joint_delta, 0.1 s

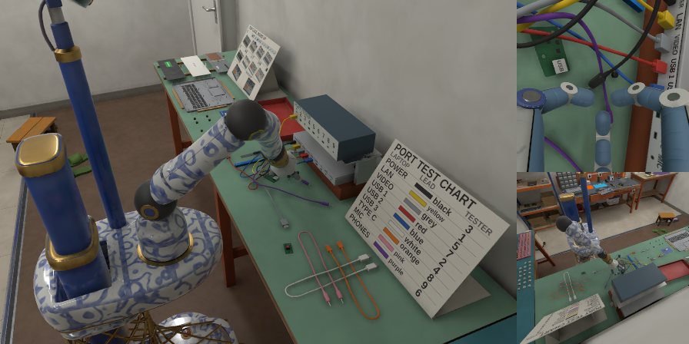R joints 27 43 51 121 44 -9 -28, 548 220 848, 45 49 -75, 89 -31 33, 21, tips 0 -19 133, 16 9 133, -16 9 133. Torso joints 474. Base. Camera 26 -916 1722, 27 77 -57, 94 -35 -3

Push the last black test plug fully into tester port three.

R492537556539492334601501t500499500i501500500m499500500 B500500500
